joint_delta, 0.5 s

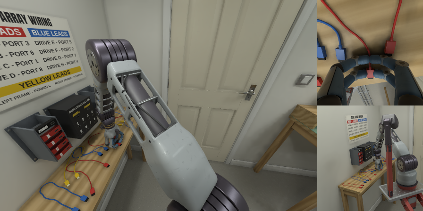R joints -2 47 100 -3 37 67, 840 15 819, -6 -4 -100, 48 -88 0, 0, tips 18 -7 130, 18 5 130, -18 14 129, -18 -14 130. Torso joints 419. Base. Camera 277 132 1414, 65 -56 -51, -65 -76 0

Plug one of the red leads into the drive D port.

R500471502502526498501t500525478i500465463m500464467r500537466 B500500500
